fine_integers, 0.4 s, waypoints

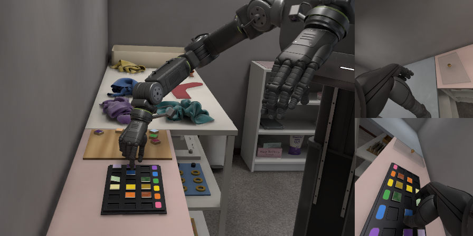R 401 -360 53, 0 0 -100, 88 48 0, 24, tips 12 14 105, 13 65 106, 5 36 62, -8 34 54, -18 33 48. L 465 122 360, 0 0 -100, -100 0 0, 81, tips 13 10 103, 18 -89 104, 3 -90 105, -11 -90 102, -24 -88 86. Base. Camera 967 425 519, -64 -70 -32, -75 66 5
40131,-36023,5292,15956,27036,-19,2388,1217,1400,10458,1298,6456,10585,540,3641,6200,-846,3393,5406,-1830,3325,4764,46452,12170,36016,22217,-22188,-43,8060,1263,1033,10331,1774,-8905,10425,333,-8955,10524,-1054,-9009,10211,-2365,-8789,8573,0,0,0

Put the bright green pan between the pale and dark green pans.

32966,-42595,5257,22104,22336,-47,2370,1234,1386,10457,1300,6462,10583,541,3643,6213,-846,3394,5549,-1821,3322,4990,46450,12196,36020,22224,-22191,-50,8060,1263,1033,10330,1774,-8905,10425,333,-8955,10524,-1054,-9009,10211,-2365,-8789,8573,-13,6,1
